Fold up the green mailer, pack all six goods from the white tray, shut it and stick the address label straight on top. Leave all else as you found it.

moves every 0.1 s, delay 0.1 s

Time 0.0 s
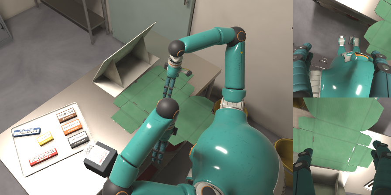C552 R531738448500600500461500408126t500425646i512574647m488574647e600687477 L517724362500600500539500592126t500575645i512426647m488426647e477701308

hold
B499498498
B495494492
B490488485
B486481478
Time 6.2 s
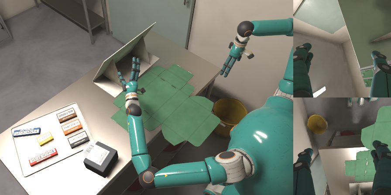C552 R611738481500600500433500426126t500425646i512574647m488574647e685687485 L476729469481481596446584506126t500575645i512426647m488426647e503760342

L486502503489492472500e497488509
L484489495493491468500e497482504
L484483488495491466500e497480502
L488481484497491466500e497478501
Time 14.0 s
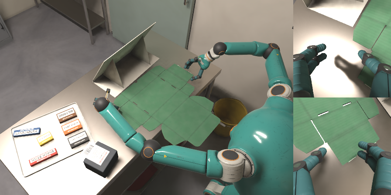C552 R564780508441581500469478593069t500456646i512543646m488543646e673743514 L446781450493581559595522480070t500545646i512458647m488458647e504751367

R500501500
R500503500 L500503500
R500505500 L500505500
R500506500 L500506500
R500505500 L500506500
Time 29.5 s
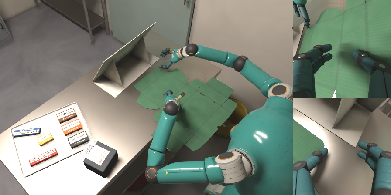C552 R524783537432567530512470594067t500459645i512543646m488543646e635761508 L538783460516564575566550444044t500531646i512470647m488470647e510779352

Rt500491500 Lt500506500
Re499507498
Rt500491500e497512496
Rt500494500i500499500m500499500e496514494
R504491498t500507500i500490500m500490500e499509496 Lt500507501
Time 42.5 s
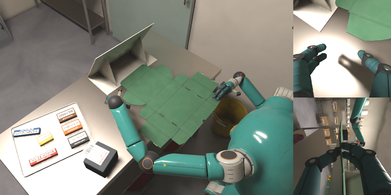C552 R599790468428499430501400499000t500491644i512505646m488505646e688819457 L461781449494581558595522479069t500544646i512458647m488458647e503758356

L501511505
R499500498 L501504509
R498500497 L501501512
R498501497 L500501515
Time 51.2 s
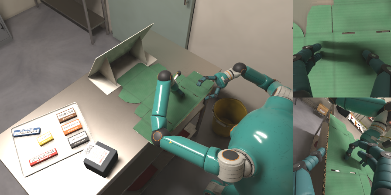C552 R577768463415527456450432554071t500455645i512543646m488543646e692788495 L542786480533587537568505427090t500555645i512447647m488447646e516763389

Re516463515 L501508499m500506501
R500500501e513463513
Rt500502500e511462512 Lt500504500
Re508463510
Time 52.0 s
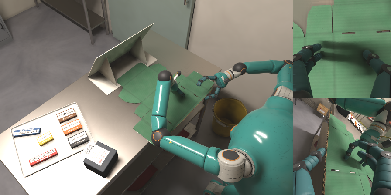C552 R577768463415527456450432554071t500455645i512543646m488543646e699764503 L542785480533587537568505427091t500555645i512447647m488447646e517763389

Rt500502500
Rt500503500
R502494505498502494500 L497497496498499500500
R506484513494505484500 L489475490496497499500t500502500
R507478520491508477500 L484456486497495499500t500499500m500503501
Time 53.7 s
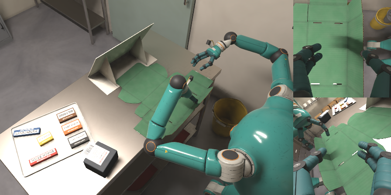C552 R570752499423539449469548582069t500456645i512543646m488543646e684750512 L555764446531589535575500434090t500554645i512447647m488447646e507757373

R480506528476511489500 L515509481
R476512530476511488500 L510515488
R471518530476510487500 L506519492
R468523529476510487500 L504522495
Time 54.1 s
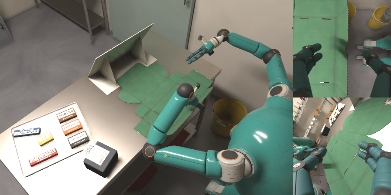C552 R560755511421533448492578562069t500456645i512543646m488543646e671754514 L561768439531589535575500433090t500554645i512447647m488447646e507761369

R467525528476510487500 L503524497
R467526528477510486500 L503525498
R467526528477510486500 L502525498
R474520522482508490500 L502519498
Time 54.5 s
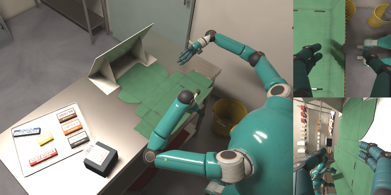C552 R546766523421531447517594529069t500456645i512543646m488543646e651758513 L562779437531589534574500433090t500554645i512447647m488447646e508768365

R488510510492504495500 L501509499
R498502503
R501500501500501500500
hold
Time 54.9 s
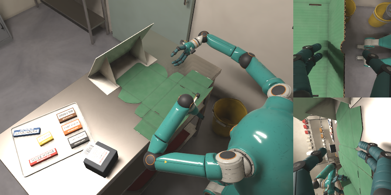C552 R540769528420530447525595517069t500456645i512543646m488543646e645758512 L562782437531589534574500433090t500554645i512447647m488447646e508769364

R499505499 L499503500
R499515498500500501500 L499507500
R498517497499500502500 L500508500
R498509497 L500506500
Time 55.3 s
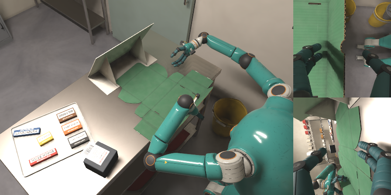C552 R540774527420529447524596516069t500456645i512543646m488543646e645762511 L562784437531589534574499433090t500554645i512447647m488447646e508771363

R498501498e501498501 L500505500
R498499498 L499505500
L499505500
R499501499
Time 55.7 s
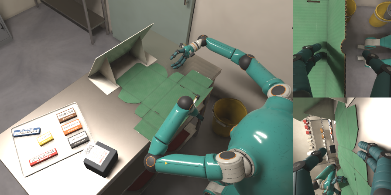C552 R539774526420527447523596515069t500456645i512543646m488543646e646761511 L562785437531588535574501433089t500554645i512447647m488448646e508772363

Lm500499501
Lm500498501
hold
R494500495
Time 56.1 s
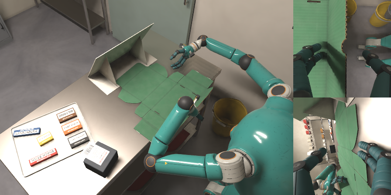C552 R539774526420527447523596515069t500456645i512543646m488543646e646761511 L562785437530588535574501433089t500554645i512447647m488448646e508772363

R484500484
R477500476
R476500474 Lm500497501
R476500474
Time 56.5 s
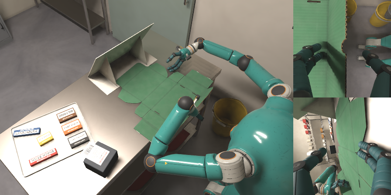C552 R531774517420528447523596515069t500456645i512543646m488543646e643763510 L562785437530588535574501433089t500554645i512447647m488448646e508771363

R476500474
R481500480 L499502500
R490501490 L499498501m500497500
R498501498 L499494501
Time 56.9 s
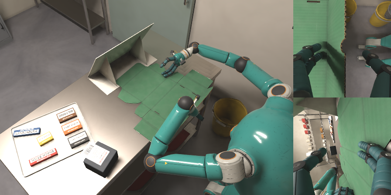C552 R523774508420528447523596515069t500456645i512543646m488543646e639764509 L562785437531589535574501433090t500554645i512447647m488447647e508771363

Ri500500501 L499491501
L493493506m500501500
L482498516
L474501523
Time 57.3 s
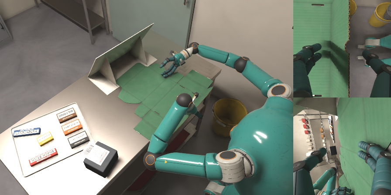C552 R524774508420528447523596515069t500456645i512543647m488543646e639764509 L558782440531589534574500433090t500554645i512447647m488446647e508769365

L472502525
Ri500500499 L478502520
hold
L498501502
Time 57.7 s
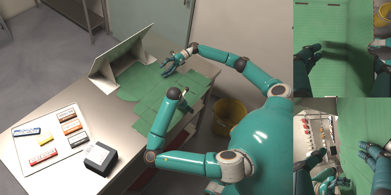C552 R524774509420528447523596515069t500456645i512542647m488543646e639764509 L550783448532589534574499433090t500554645i512447647m488446647e508768367

Ri500501500
hold
L500502500
L500504500
L500506500
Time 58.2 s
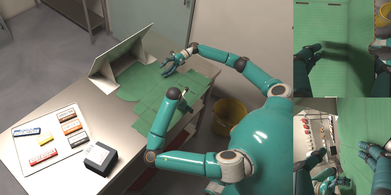C552 R524774508420528447523596515069t500456645i512543646m488543646e639764509 L550784448531589534574499433090t500554645i512447647m488446647e508769367

L500507500
L500508500
L499508500m500501500
L499508500
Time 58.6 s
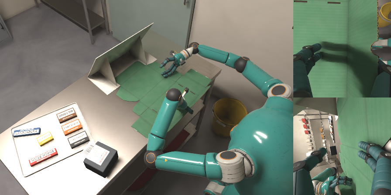C552 R524774508420528447523596515069t500456645i512543647m488543646e639764509 L550785448531588535574501433091t500555645i512447647m488445646e508769366

Lm500502500
hold
Lt500498501m500503501
hold
R501497499503498502500 L498508501t500497501m500504501
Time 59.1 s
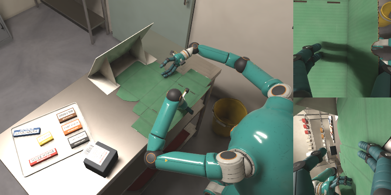C552 R524774508420528447523596515069t500456645i512543647m488543646e639764509 L550785448530588535574501433093t500556645i512447647m488445646e508770366

R505489495508494507500 L498510501t500496501
R508484493511492511500e507497503
R509484492512492512500 Lm500505501
R510485492512492512500 Lt500495501
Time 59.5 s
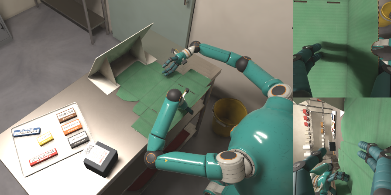C552 R527768505421524443507595531069t500456645i512543647m488543646e642763510 L550785448530588535574501433093t500556645i512447647m488445646e508770366

R511486490512491512500 Lm500505502
R512486490511491512500 L498510500m500506502
R513488490511491512500 Lt500495501
R514490489511492513500 L498511501t500495501
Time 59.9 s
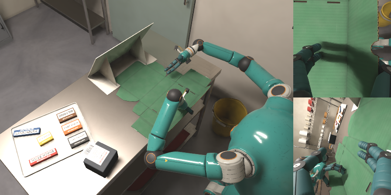C552 R533762500425521438485587547069t500456645i512543647m488543646e646764510 L550785448530588536574502433091t500555645i512447647m488445646e508770366

R515492488511492513500 Lm500507501
R516493488512492513500
R516494488512492512500 Lm500508501
R516496487512493512500
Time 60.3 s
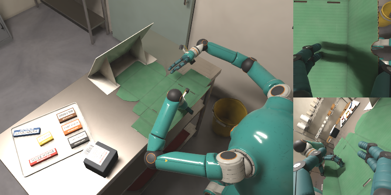C552 R541758495428518433463572559069t500456645i512543647m488543646e651767510 L550785448530589536574502433091t500554645i512447647m488445646e508770366

R517498486512494513500 Lm500508502
R518501485512495513500e520506500 Lm500509502
R518502485513496513500
R517504486513496513500
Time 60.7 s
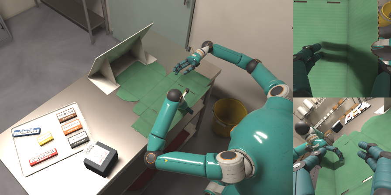C552 R549758488430518431446551567069t500456645i512543647m488543646e660770510 L550785448530589536574502433091t500554645i512447647m488446647e508770366

R517507486513496512500 Lm500509501
R517509486513496513500 Lm500510501
R517509485513496513500
R513507489510497510500 Lt500495502
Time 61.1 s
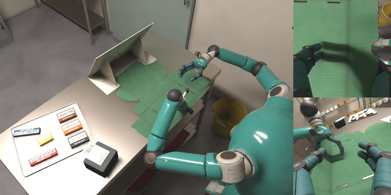C552 R557761481430518431435525572069t500456645i512543647m488543646e668775508 L550785448530589536574502433091t500554645i512447647m488446647e508770366

R506504495 Lm500510501
hold
Lm500511501
hold
Lt500494501
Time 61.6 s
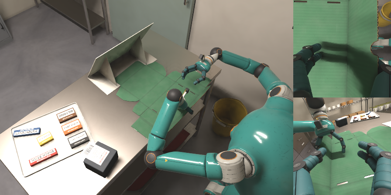C552 R559762480430517431433519572069t500456645i512543647m488543646e670776508 L550785448530589535574502433091t500555646i512447647m488445647e508769366

R498501501 Lm500512501
R497501502
hold
Lm500513501
hold
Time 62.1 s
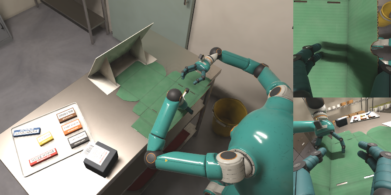C552 R559762480430517431433520572069t500456645i512543647m488543646e669776508 L550785448530589535574501433090t500554646i512447647m488446647e508769366

Lt500495500
R497501502499500499500
R491498507495501495500 Lm500514501
R485495512490502490500 L499510500
R482494515488503488500 L499511500t500497501
R482494516488503488500
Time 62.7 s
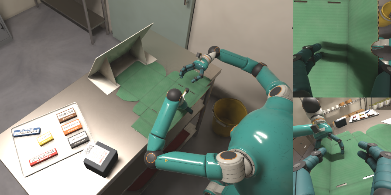C552 R554761483431517430437533570069t500456645i512543647m488543646e664773509 L550785448530589535574502433089t500552645i512447647m488446647e508769366

R483494516488504488500
R484496517488504488500 Lt500497501m500514501
R486499519488505488500 Lt500497501
R488502521488505488500e490489503
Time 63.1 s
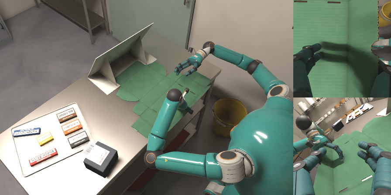C552 R547758490430517431449556565069t500456645i512543647m488543646e657769510 L550785448530589536574502433090t500554645i512447647m488446646e508769366

R489503522488506488500 Lt500497501
R490504523489506488500
R493505522489506488500 Lm500515501
R496505521491505489500t500496500i500504500m500504500
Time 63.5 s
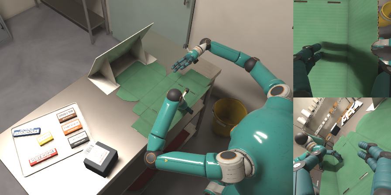C552 R543759500428518433466574557069t500456645i512543647m488543646e653765511 L550785448530589536574502433090t500554645i512447647m488446646e508769366

R502506519499501493500t500489500i500510500m500510500
R507507516509496498500t500490500m500510500
R512508514515493500500
R515508513516492500500
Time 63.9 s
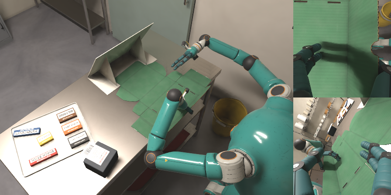C552 R545762507430526433471575560087t500447646i512551647m488551647e651761512 L550785448530589536574502433090t500554645i512447647m488446646e508769366

R516508513516492500500
R516508512515492500500
R516507512515492500500 Lm500516501
R517508512516492500500
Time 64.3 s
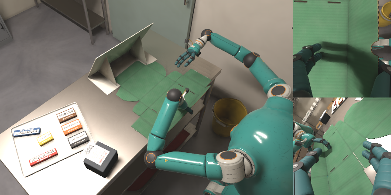C552 R553765512438542434463559572089t500446646i512552647m488553646e652757513 L550785448530589536574502433090t500554645i512447647m488446647e508769366

R517508512516492500500
R515508511515493500500
R509505507509496500500
Lt500496502
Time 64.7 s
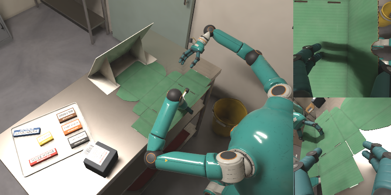C552 R560769517444556439455542579089t500446646i512552647m488553646e654754514 L550785448530589536574502433090t500554645i512447647m488447647e508769366

hold
R498501501
Rt500506500i500496500m500495500 L500509500t500495501m500515500
R497500503497502499500t500507500i500495500 L503500498
R495499505494505497500i500495500m500494500 L508490496
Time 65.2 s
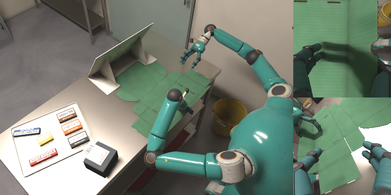C552 R560769517444556439455542579085t500449646i512551647m488551646e654754514 L550785448530589535575501433088t500554646i512447647m488451647e508769367

R494498506490508495500t500502500i500495500m500494500 L512489497t500497500m500506500
R493497507488510494500i500495500m500495500 L514494497t500502499m500491500
R492497509487511494500t500501500m500496500 L515499497499499499500t500503499m500487500
R492496509487512494500t500502500i500497500e496497500 L513499497m500488500
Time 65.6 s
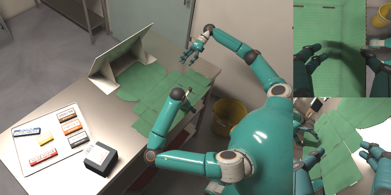C552 R557767520441551437468557576076t500452646i512545646m488545646e651754513 L555782446531589534575500433082t500551646i512447647m488457647e508768369

R492497509486512494500t500503500e496497500 L513499497500500499500
R492497509486511494500t500501500i500498500m500498500 L514499497500500499500
R491499507487511494500t500506500i500494500m500494500 L514500497500499499500
R491500507487512493500t500502500i500498500m500498500 L513500497500499499500t500501500m500499500
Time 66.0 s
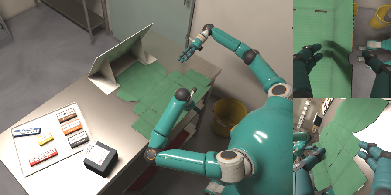C552 R553766524435544438487574566071t500454646i512543647m488543646e649753513 L561782445532589534575498434089t500553646i512447647m488448647e509769370

R491501506486511493500i500501500m500501500 L511500496
R491502506485510494500 L510500494
R490503505486510494500 L509501493
R490504504486510494500 L509501492
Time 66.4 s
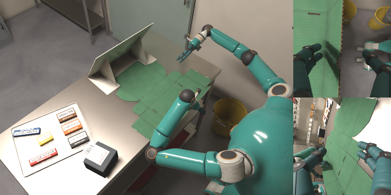C552 R549766527429538440504587550068t500457646i512542647m488542646e646755512 L566781443532588534576498435090t500554646i512447647m488447647e510769371

R490504504485510494500 L509500492
R490505504485510494500 L508500493
R490505504486510494500 L508500493
R491505503487509494500 L508500493
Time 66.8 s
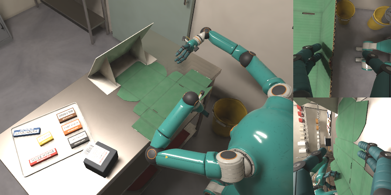C552 R545767528424532444519594528069t500456646i512543646m488542646e645757512 L569782440532588535576498435090t500554646i512447647m488446647e510769371

R494503502492506496500 L505500495
hold
R498502498 L494501499
R497505497 L488501499m500501500
